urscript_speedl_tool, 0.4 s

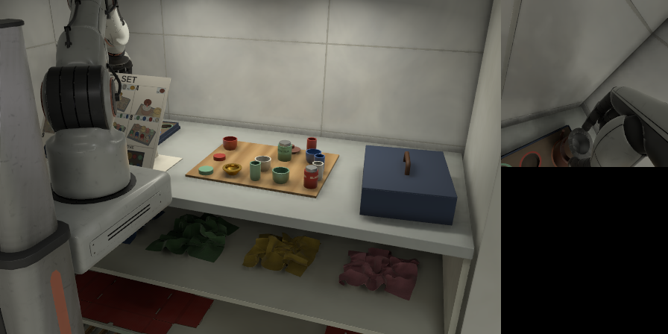R -496 471 1704, -1 100 3, -29 -3 96, 32, tips 21 30 176, 21 104 178, 9 62 96, -14 58 85, -31 57 77. Base. Camera 580, 0 40 92, 100 0 0

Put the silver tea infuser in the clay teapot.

speedl(in_tool([-0.007, 0.006, 0.023, 0.00, 0.00, 0.00]), a=5)
rq_move(223)
set_thumb([0.000, 0.000, 0.000])
set_index([0.000, 0.000, 0.000])
set_middle([0.000, 0.000, 0.000])
set_ring([0.000, 0.000, 0.000])
set_little([0.000, 0.000, 0.000])
set_base([0.000, 0.000, 0.000])
